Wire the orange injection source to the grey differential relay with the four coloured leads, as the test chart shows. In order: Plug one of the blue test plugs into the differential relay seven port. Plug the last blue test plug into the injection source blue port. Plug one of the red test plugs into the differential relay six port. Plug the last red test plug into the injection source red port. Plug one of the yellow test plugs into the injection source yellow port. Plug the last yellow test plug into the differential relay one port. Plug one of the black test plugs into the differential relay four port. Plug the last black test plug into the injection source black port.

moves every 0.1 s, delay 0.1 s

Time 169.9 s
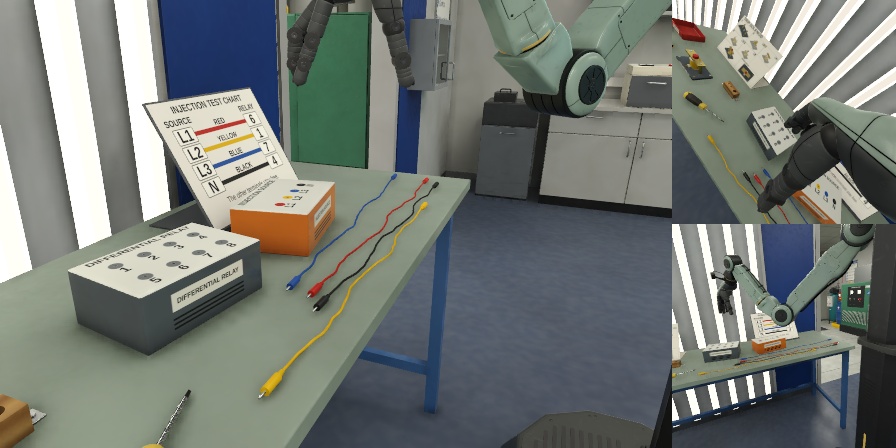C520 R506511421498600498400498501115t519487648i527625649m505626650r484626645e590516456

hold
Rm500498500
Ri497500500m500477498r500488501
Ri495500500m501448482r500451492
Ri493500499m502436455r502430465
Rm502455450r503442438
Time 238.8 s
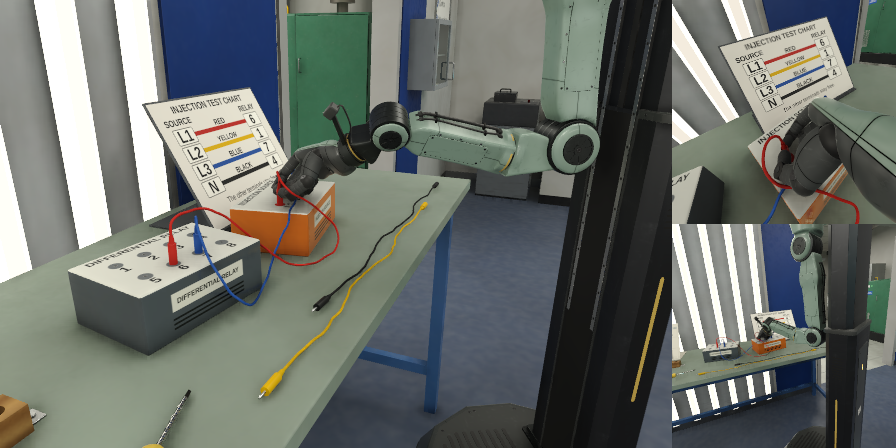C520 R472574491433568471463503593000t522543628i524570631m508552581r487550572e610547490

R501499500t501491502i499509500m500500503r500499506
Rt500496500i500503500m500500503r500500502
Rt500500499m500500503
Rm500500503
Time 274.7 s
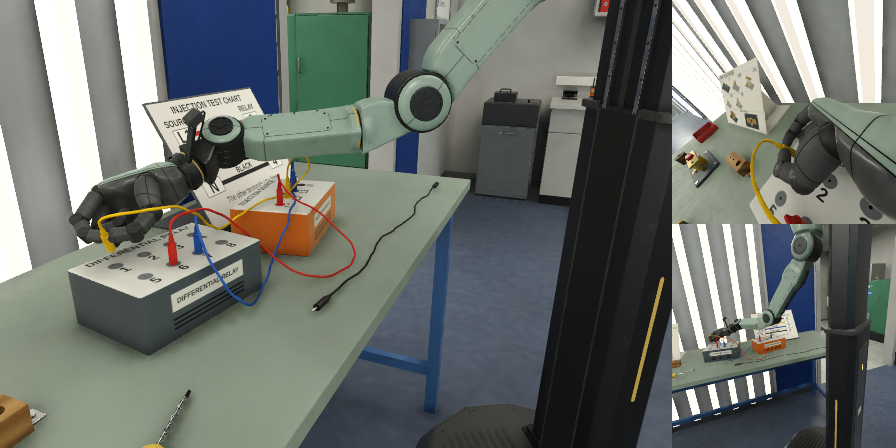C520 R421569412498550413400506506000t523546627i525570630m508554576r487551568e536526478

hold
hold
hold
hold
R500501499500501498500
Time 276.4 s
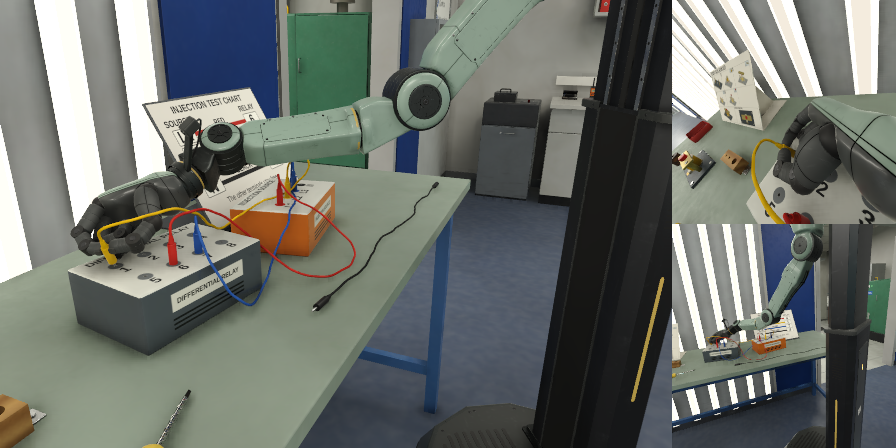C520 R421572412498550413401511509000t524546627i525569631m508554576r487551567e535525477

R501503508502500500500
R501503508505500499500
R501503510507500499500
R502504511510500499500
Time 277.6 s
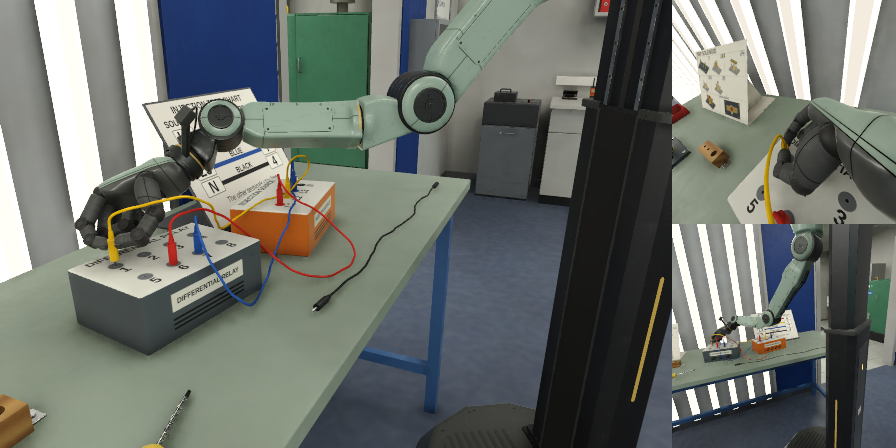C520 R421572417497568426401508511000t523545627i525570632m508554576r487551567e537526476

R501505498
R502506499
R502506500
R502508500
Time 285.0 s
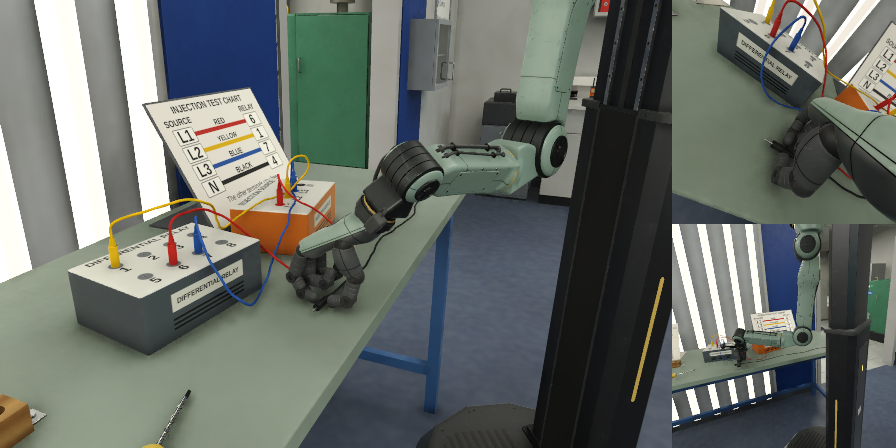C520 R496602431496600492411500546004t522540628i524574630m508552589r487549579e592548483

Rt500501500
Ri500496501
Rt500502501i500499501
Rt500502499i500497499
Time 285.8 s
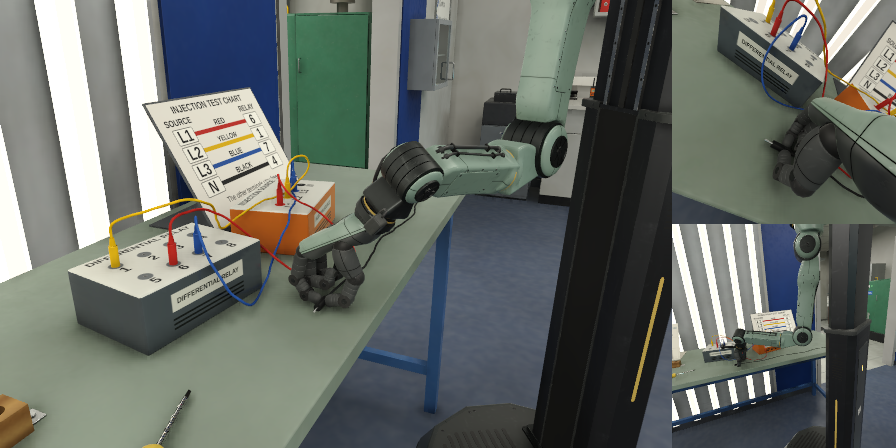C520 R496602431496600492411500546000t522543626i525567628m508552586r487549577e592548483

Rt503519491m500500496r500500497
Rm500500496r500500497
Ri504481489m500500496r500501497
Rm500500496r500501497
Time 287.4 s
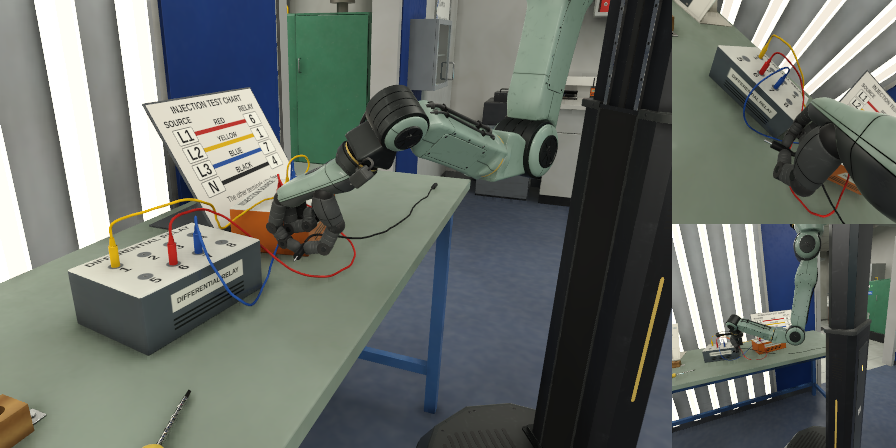C520 R483576438493598518406487532000t522544627i525567630m508554575r487552568e579545473

R452467519528487499500
R451469519529487498500
R451474518529487497500
R451479517529487496500
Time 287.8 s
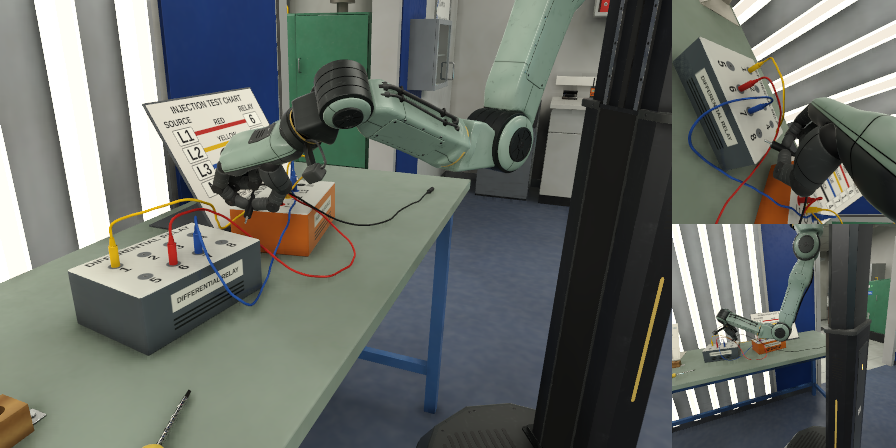C520 R461561448489582555402482507000t522544627i525567630m508554575r487552568e564539465

R453487515528487495500
R458497512525488495500
R471513508518491496500
R484525505510495498500
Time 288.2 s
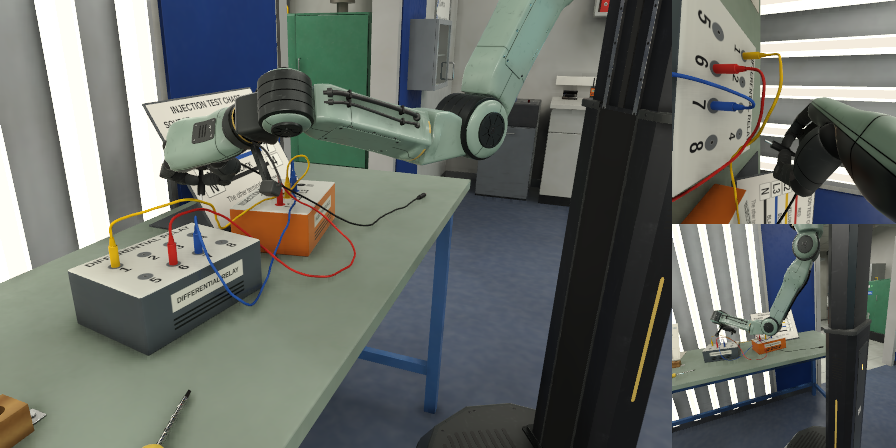C520 R441556455483556581402492484000t522544627i525567630m508554575r487552568e553533461

R494526502504497500500
R499522500
R501513500
R501505500t503521489i504479487
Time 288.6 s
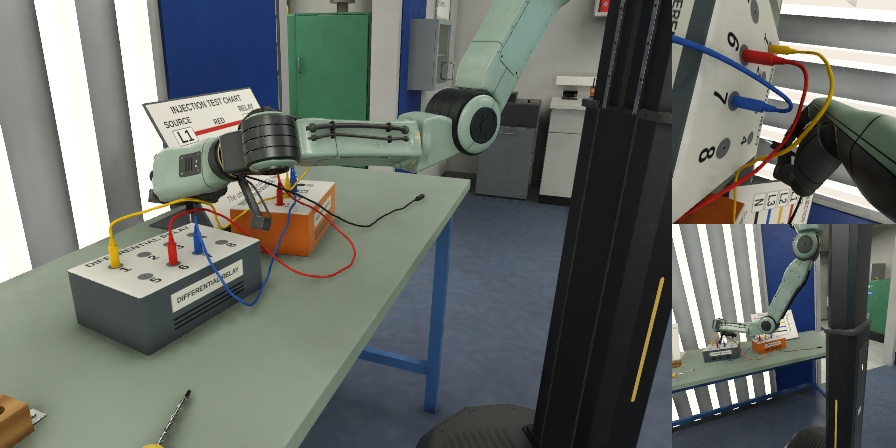C520 R439566456481551584402494481000t522544627i525567630m508554575r487552568e553532461

hold
hold
hold
R500503501499501501500
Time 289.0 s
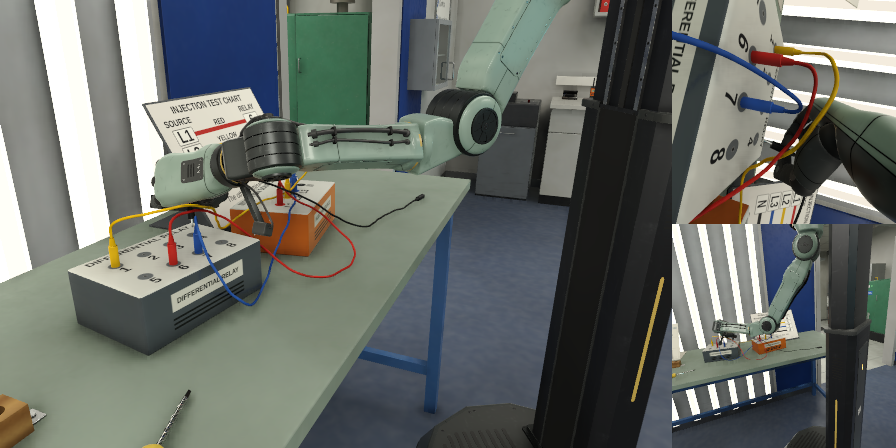C520 R439567456480551584402494480000t522544628i525567630m508554575r487552568e553533461

R501505502499501503500
R501507502500501502500
R501507501
R500506500
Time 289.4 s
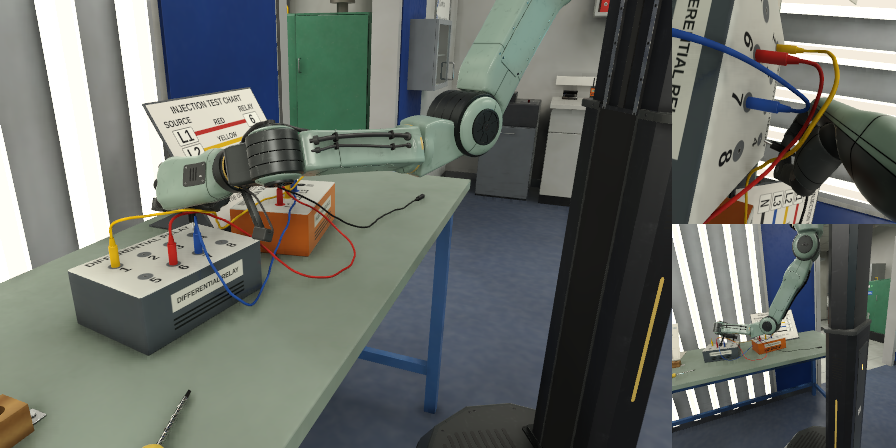C520 R439569456480551583402491482000t522544628i525567630m508554575r487552568e553533461

R500505499
R501504498
R501504497
R501504496
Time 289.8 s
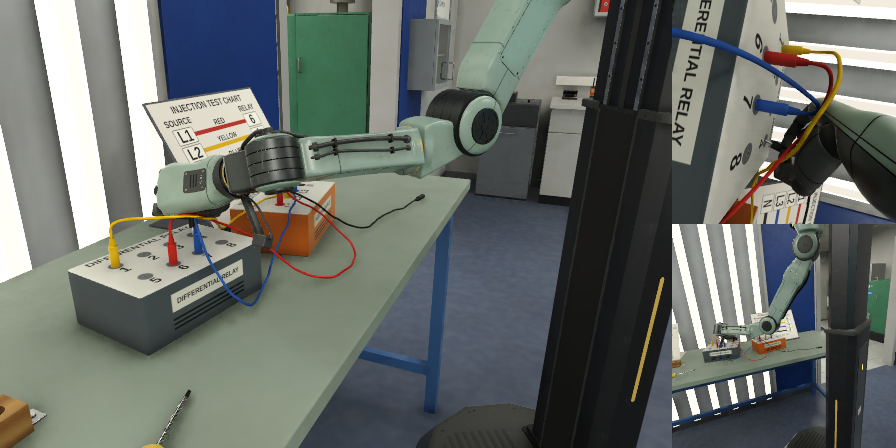C520 R439571456480551583402491482000t521544628i525567631m508554575r487552568e553532461

R502503495
R503503494
R503503493499500500500t505522488i505478486
R502503493498500499500
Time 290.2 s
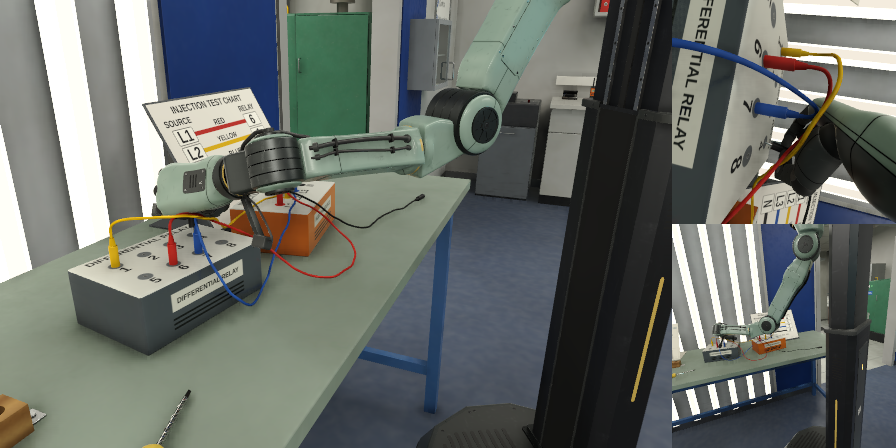C520 R439571455480552583402491482000t520544628i525567631m508554575r487552568e553532460

R502503493497500498500
R503504493495499498500
R503504493494499498500
R502505495495500499500
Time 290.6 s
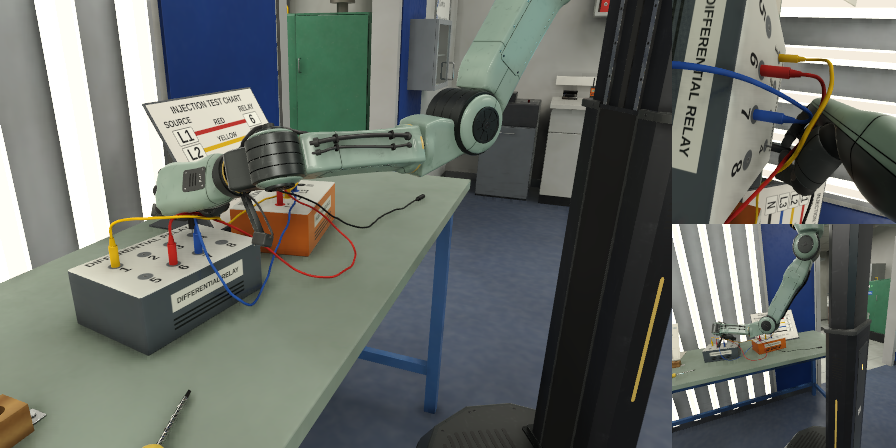C520 R440571452480557580402491482000t520544629i524568632m508554575r487552568e553533460

R501504498497500499500t505523486i505476484
R501503500498500499500
hold
R501503500
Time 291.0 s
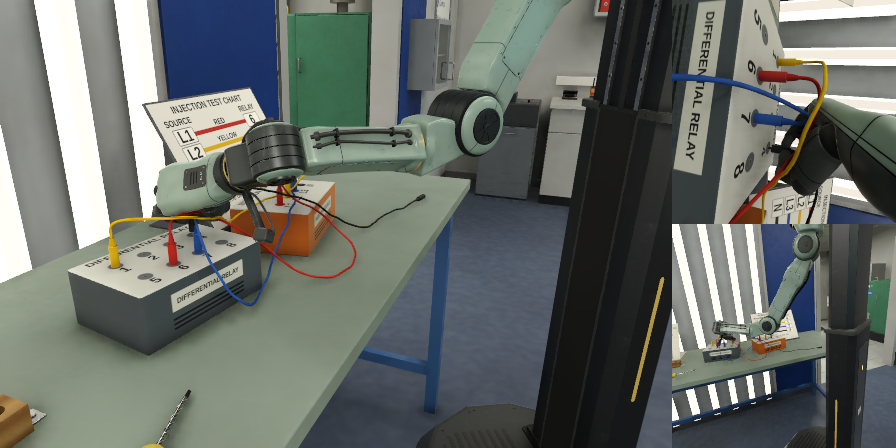C520 R440572452481560578402491483000t520544629i525568632m508554575r487552568e553533461

hold
hold
R501505499
R502507499
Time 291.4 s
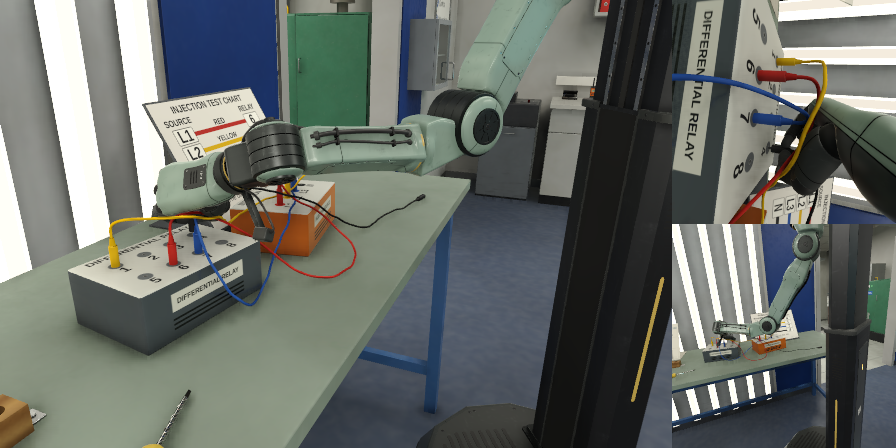C520 R440572452481560578402491483000t520545629i525568632m508554575r487552568e553533461

R502509499
R502511499
R502512500
R502513500
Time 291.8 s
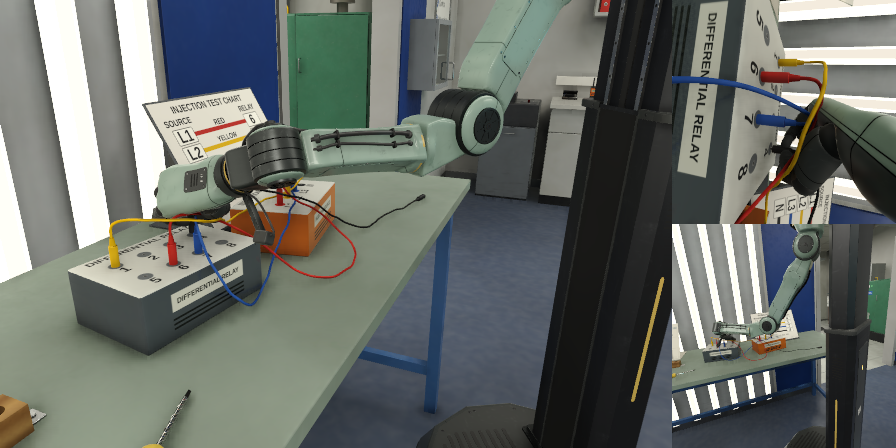C520 R440573451481560577402491483000t519545628i525568632m508554575r487552568e553533461

R502511500
R502512501
hold
R502513501
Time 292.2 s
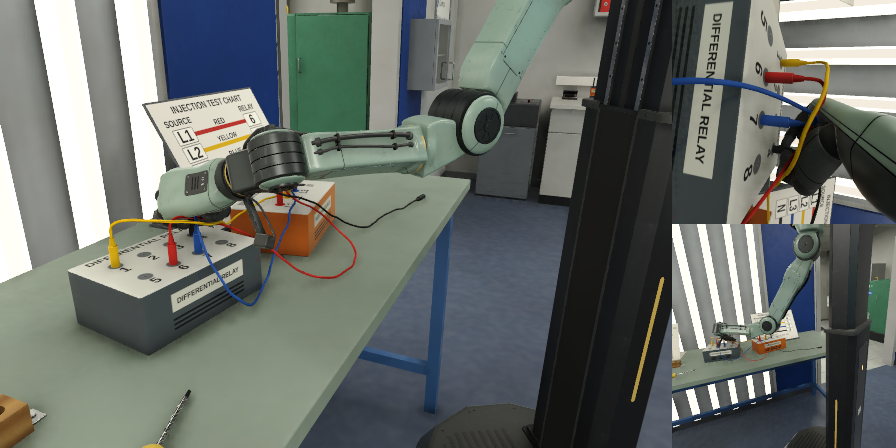C520 R440574451480560577402490483000t518545628i524568632m508554575r487552568e553533460

hold
hold
R502508501
R502504501
R501500501
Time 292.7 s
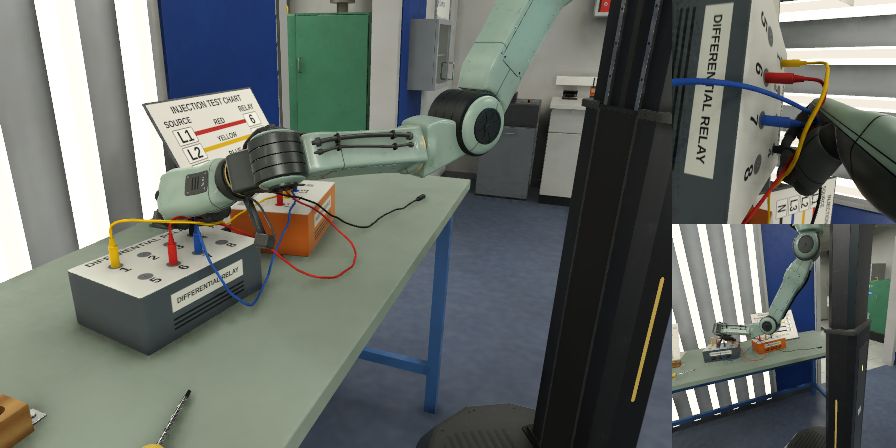C520 R440574451481561577402491483000t518545628i525568633m508554575r487552568e554533461

R502497501
R502496501
Rm500500501
Rt505515491i503483488m500499504r500499502
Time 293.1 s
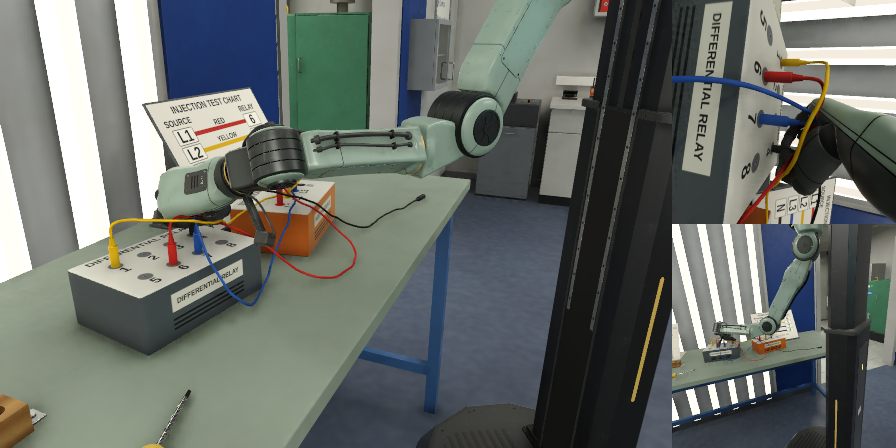C520 R441573452481560577402492483000t520545629i525568633m508554575r487552568e554533461

Rt503502498i500497495m500498509r500497507
R501498500t503491502i499508498m500499508r500499508
Rt502490502i499509499m499500507r500499507
Rt501490501i499509500m499500506r500499506
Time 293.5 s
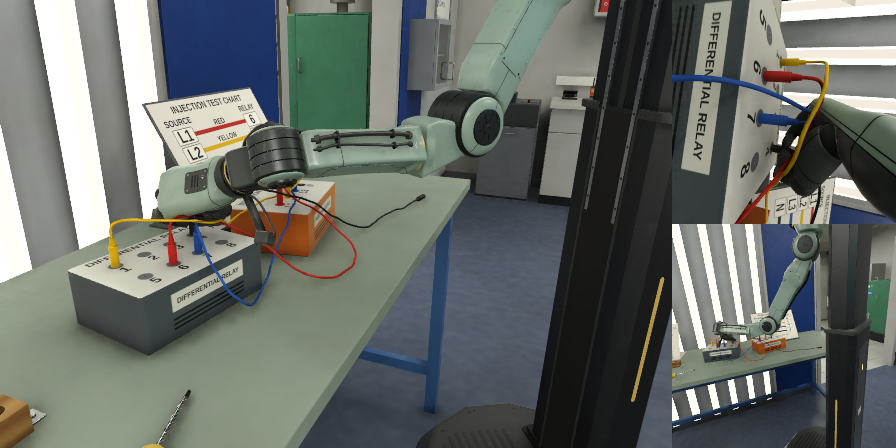C520 R441573452481560578402492483006t523538630i524574630m508553585r487549576e554533461

Rt500496499i499504500
R500501500t500500499i499500500m500500503
Ri500499500
R501499499
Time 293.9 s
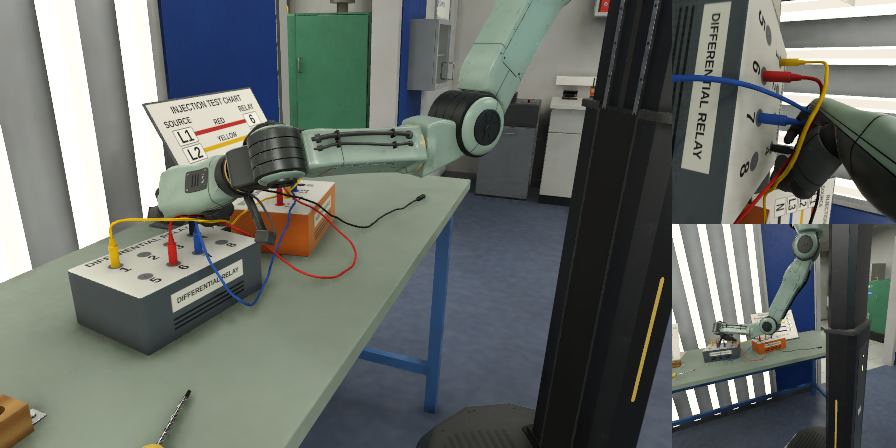C520 R441573452481560578402492483011t523535629i523578631m508552589r487548580e554533461

R502493491
R504485483
R506474481499501500500
R510466484497502500500
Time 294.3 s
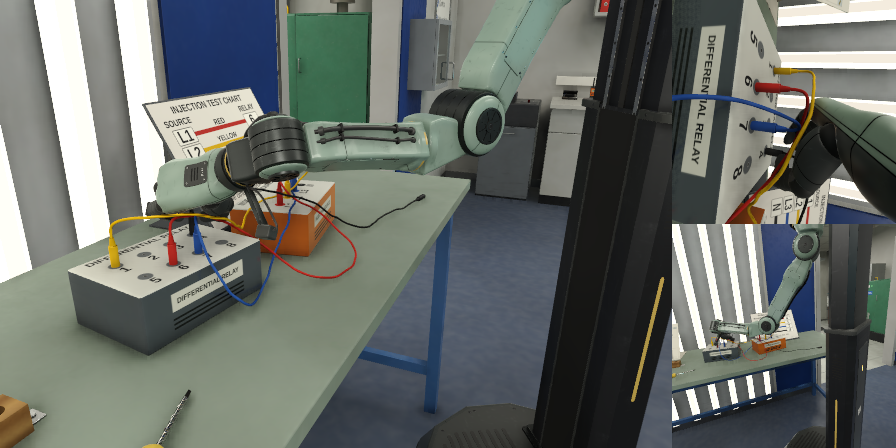C520 R443566446481561577402491483010t523535629i523578631m508552590r487548580e554532458

R516464495494503499500
R521466509492504497500
R524473526490505496500
R525481540488506496500
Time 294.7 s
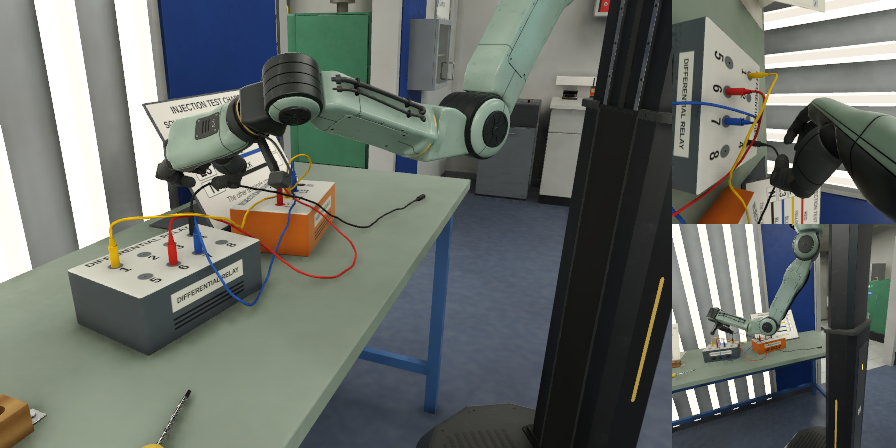C520 R452552448487571570401493489010t523535629i523578631m508552590r487548580e557535461

R527489550487507495500
R530494556487508494500
R532497559488508495500
R532499559488508496500
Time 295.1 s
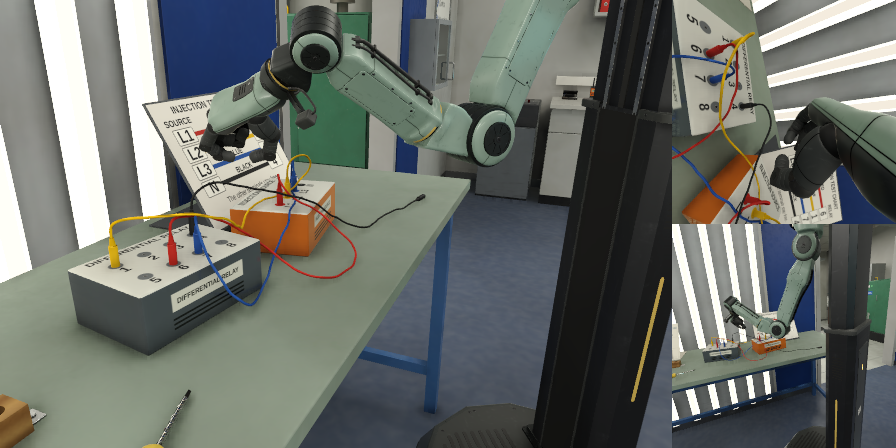C520 R465549471499584555400499500010t523535629i523578631m508552590r487548580e565541474

R533500558489508496500
R534501558490507496500
R536503557490507497500
R537504555491507497500
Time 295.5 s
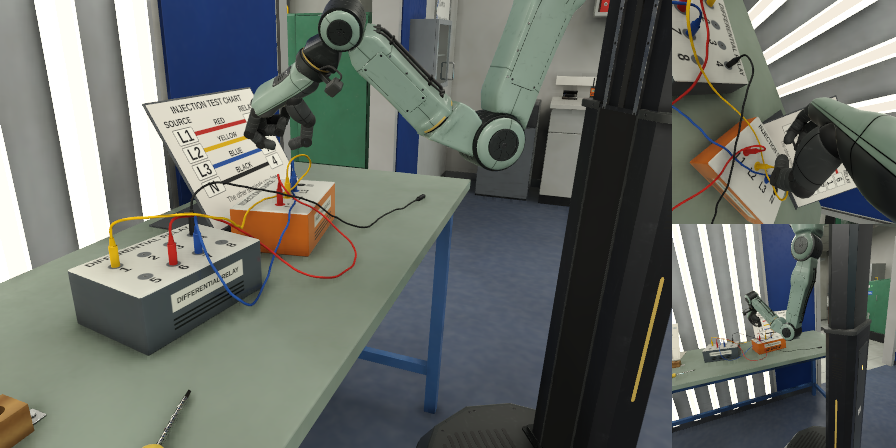C520 R480550496507592539401504510010t523535629i523578631m508552590r487548580e575545485

R537504552492507498500
R536506549492507499500
R534508546493507499500
R534509543495506498500
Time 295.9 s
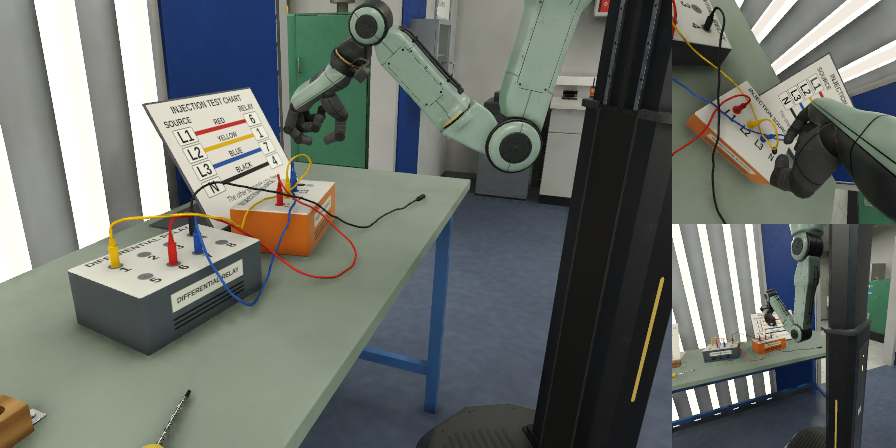C520 R496553517512596525402508518010t523535629i523578631m508552590r487548580e586547491

R534511541495506499500
R534512540495507499500
R534513538496507499500
R534514537497506500500
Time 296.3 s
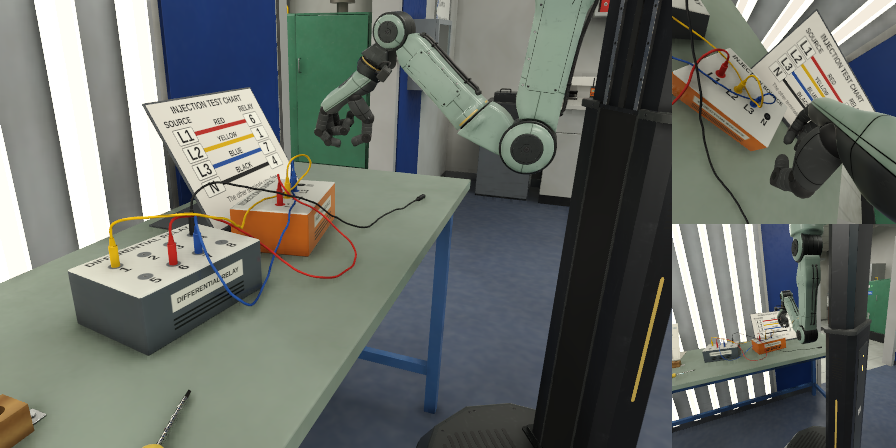C520 R511558535515598516404511527010t523535629i523578631m508552590r487548580e595548491

R534514536497506501500
R535515535497507501500
R535515533497507501500
R536515532498507502500
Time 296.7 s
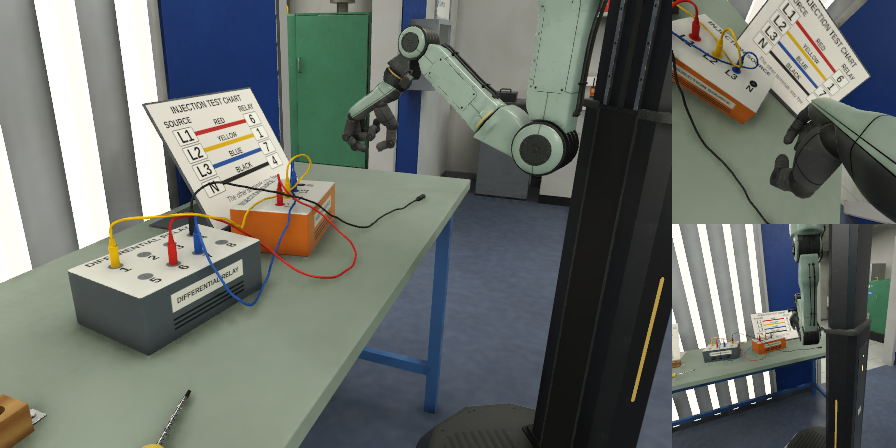C520 R526565550514599508407510535010t523535629i523578631m508552590r487548580e600548488

R536516532499507502500
R537517532499507502500
R537517531500508503500
R538520531500508504500
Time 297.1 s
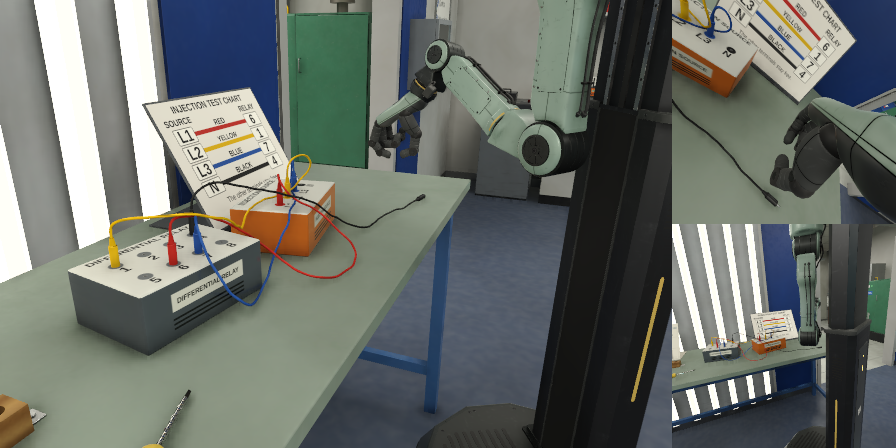C520 R542572565509599504411507545010t523535629i523578631m508552590r487548580e602548483

R540524530501508504500
R536527526501508503500
R528530519501506503500
R516528512502503501500
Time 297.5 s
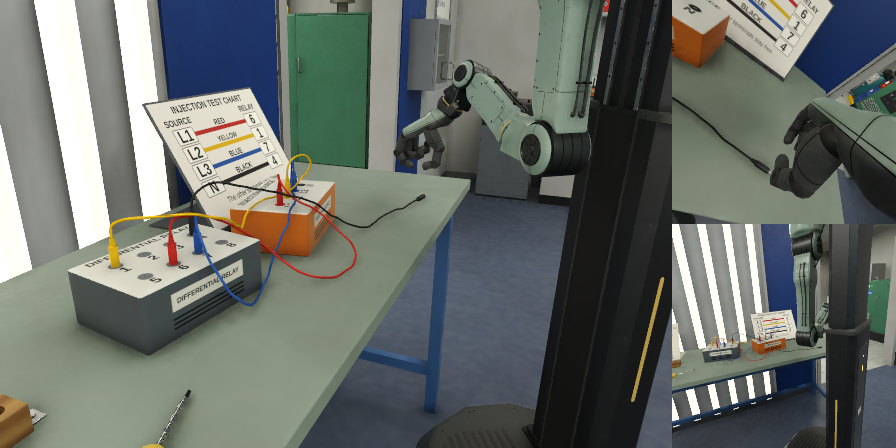C520 R557584576503600503416501555010t523535629i523578631m508552590r487548580e601548481

R506524504
R500517500501501499500
hold
hold
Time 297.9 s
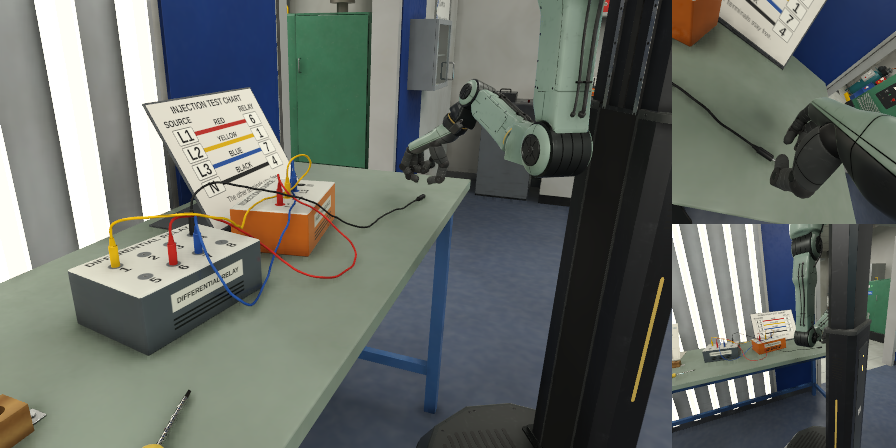C520 R559591577503600504417500556010t523535629i523578631m508552590r487548580e601547479

R500500500
hold
hold
hold
R497503496
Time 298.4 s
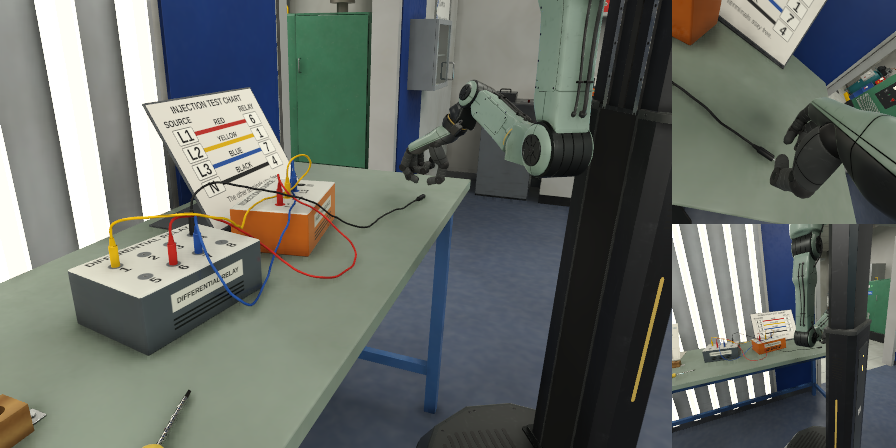C520 R559591577503600504417500556010t523535629i523578631m508552590r487548580e601547479

R495507492
R494511489500499500500
R494514489
R495517492
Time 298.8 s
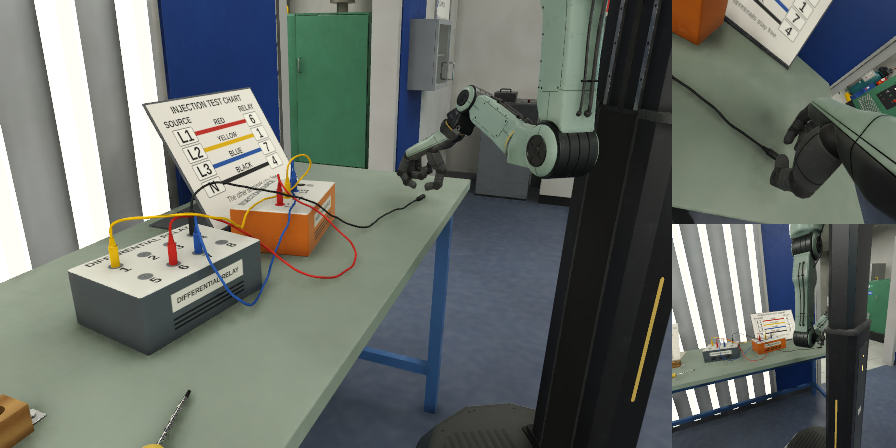C520 R556596573504600504417500555010t523535629i523578631m508552590r487548580e602547475

R498517497
R500514499
R500511499
hold
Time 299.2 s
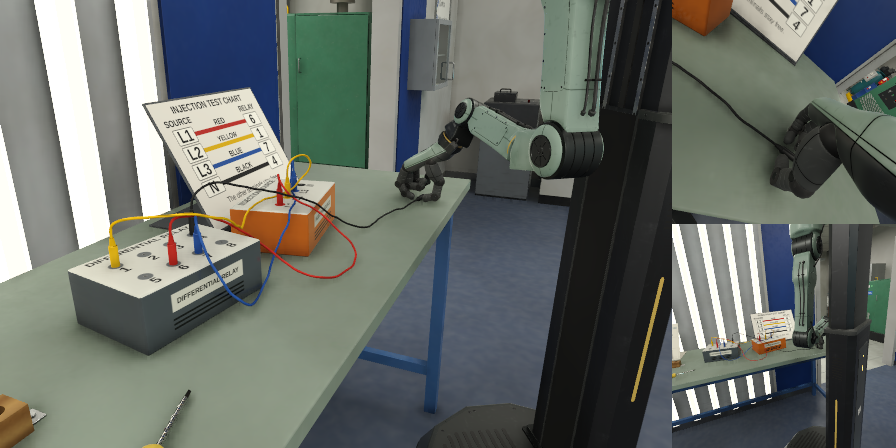C520 R556602572503600505417500555010t523536629i524577629m508552590r487548580e603547474

hold
Rt500506498i500495499m500500498r500500498
R500504499t501514494i502488495m500500496r500500496
Rt502520490i504481491
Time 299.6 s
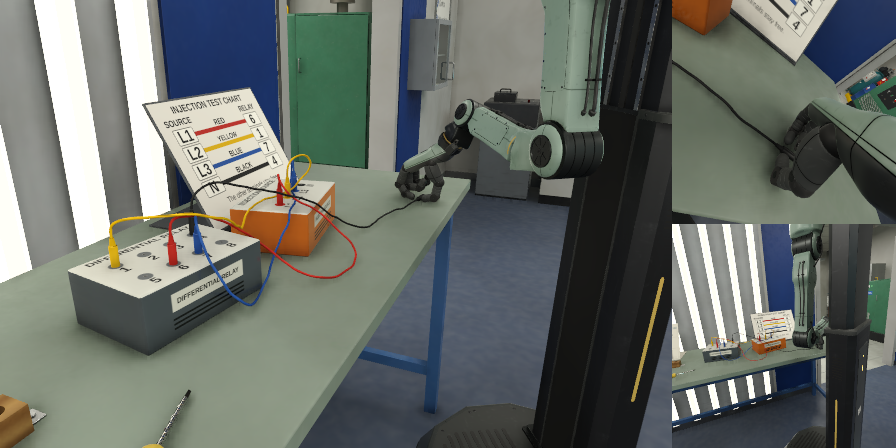C520 R556602572503600505417500555001t523542627i524572628m508552587r487548578e603547474

Rt502517491i503484492m500500496r500500496
Rt502515493i502485493m500500496r500500497
Rr500500497
Rt502515493i503483492m500500496r500501497
